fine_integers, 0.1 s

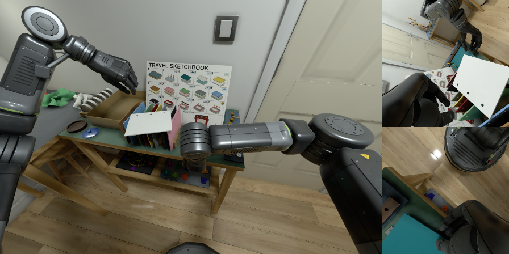R 475 -6 841, 85 -4 -53, -53 3 -85, 13, tips 15 33 125, 21 61 126, 3 61 125, -12 61 121, -28 64 109. L 582 257 1040, 42 -6 -91, 14 99 0, 1, tips 15 -35 125, 16 -58 126, 7 -44 74, -10 -41 66, -22 -39 60. Base. Head 4 33. Camera 173 8 1258, 73 6 -68, 7 -100 -1
47482,-551,84054,-15728,16542,-9129,1293,1480,3301,12491,2111,6119,12561,350,6068,12543,-1229,6127,12135,-2758,6383,10927,58157,25731,103985,1928,27012,-450,115,1537,-3487,12476,1571,-5833,12573,660,-4370,7380,-988,-4065,6558,-2161,-3871,5953,0,0,0,677,5711

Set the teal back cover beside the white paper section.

47657,-642,83848,-15828,16622,-9068,1299,1478,3310,12490,2110,6191,12557,352,6074,12540,-1228,6179,12134,-2750,6390,10925,58157,25711,103977,1928,27017,-450,120,1583,-3555,12476,1551,-5823,12570,658,-4375,7386,-990,-4069,6561,-2139,-3869,5961,-4,-6,-2,672,5708
